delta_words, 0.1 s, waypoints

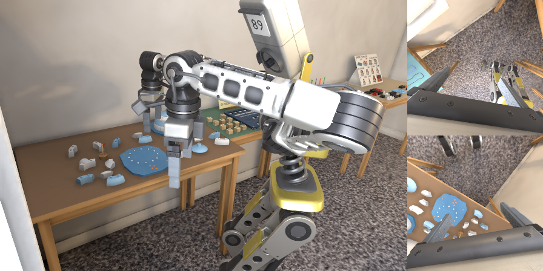R -155 403 916, 0 100 0, -15 0 -99, 110. L -30 329 522, 0 100 0, 15 0 99, 110. Base. Camera 701, 2 44 90, 100 -5 0

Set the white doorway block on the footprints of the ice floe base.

R left 1 down 1 away 1 tipaway 0 L right 0 tipaway 0 B636500500
